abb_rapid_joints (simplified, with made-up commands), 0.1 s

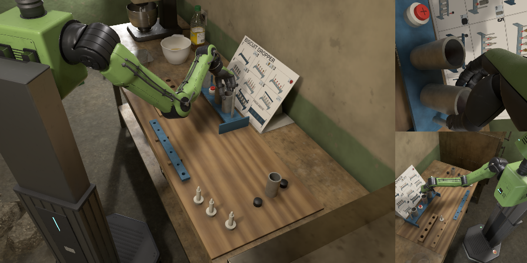R joints 22 29 86 -89 -2, 517 -449 151, -35 -38 -85, 92 -29 -25, 44, tips 15 18 125, 24 78 126, 6 76 125, -10 40 66. Torso joints 887. Base. Camera -623 -697 969, 71 24 -66, 32 -95 0
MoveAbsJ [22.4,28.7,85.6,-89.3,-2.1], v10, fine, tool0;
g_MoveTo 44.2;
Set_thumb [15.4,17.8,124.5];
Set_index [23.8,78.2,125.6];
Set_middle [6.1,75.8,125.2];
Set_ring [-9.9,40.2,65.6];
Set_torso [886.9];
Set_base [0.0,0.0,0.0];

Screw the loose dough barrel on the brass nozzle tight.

MoveAbsJ [25.7,28.9,81.0,-93.1,12.3], v200, fine, tool0;
g_MoveTo 27.8;
Set_thumb [15.4,28.8,122.5];
Set_index [22.8,72.2,124.6];
Set_middle [6.1,71.8,124.2];
Set_ring [-9.9,40.2,63.6];
Set_base [-0.1,0.0,0.0];
